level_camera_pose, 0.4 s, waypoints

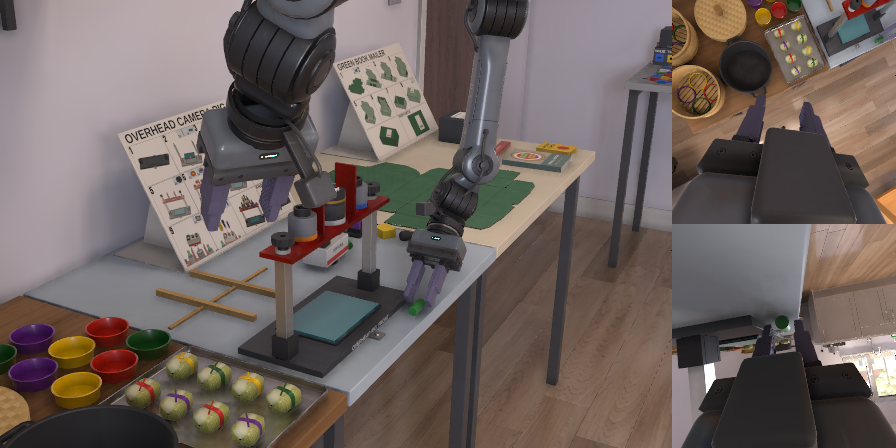R 152 674 1412, -37 64 -67, 88 0 -48, 29. L -93 286 796, -24 83 51, 90 0 43, 50. Base. Camera 1480, 0 35 93, 100 0 0
R538668603463564433588500452029 L477571449476583551590500543050 B500500500

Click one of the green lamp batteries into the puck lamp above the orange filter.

R538670603463564433588500452008
